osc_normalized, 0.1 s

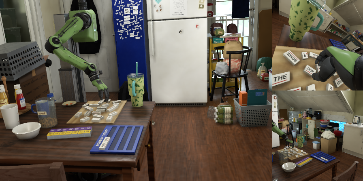R 268 -464 64, -1 0 -100, 77 -64 -1, 32, tips 15 23 124, 24 70 125, 7 70 125, -10 40 66. Base. Camera 779 -2266 653, -15 95 -28, 99 14 -7

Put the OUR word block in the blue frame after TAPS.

[-0.001, 0.004, -0.039, 0.005, -0.013, 0.002, 0.32, 0.000, 0.000, 0.000, 0.000, 0.000, 0.000, 0.000, 0.000, 0.000, 0.000, 0.000, 0.000, 0.000, 0.000, 0.000]
